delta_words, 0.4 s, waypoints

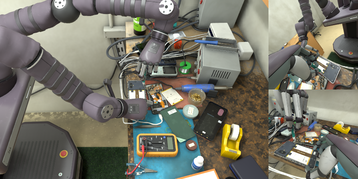R 13 753 522, 3 87 50, 100 -6 4, 39, tips 15 4 134, 15 82 135, 7 35 80, -9 32 70, -22 32 62. L 44 668 620, -8 100 -6, 46 9 88, 3, tips 15 -33 139, 24 -49 140, 7 -54 141, -9 -29 61, -22 -33 54. Camera 1549, 1 78 63, 100 -1 0

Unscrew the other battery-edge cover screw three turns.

R right 0 tipaway 0 close 2t499502500i500499500m500500500r500500499l500500500 L right 1 down 2 ccw 10 close 3t501493498i499503499m499506497r500500500l500500500
